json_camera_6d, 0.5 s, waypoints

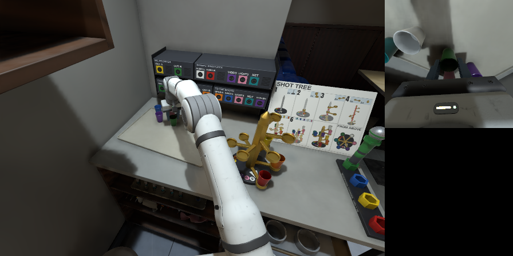R -107 -58 964, -6 64 77, -95 19 -23, 42. Base. Head -6 39. Camera 621, 0 -77 -63
{"arm": {"position": [-0.107, -0.058, 0.964], "rotation": [0.293, 0.748, -0.595, -0.954, 0.189, -0.233], "gripper": 0.042}, "base": [0.000, 0.000, 0.000], "head": [-0.108, 0.685]}

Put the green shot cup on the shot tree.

{"arm": {"position": [-0.097, -0.099, 0.924], "rotation": [0.250, 0.760, -0.600, -0.967, 0.162, -0.198], "gripper": 0.039}, "base": [0.000, 0.000, 0.000], "head": [-0.109, 0.685]}
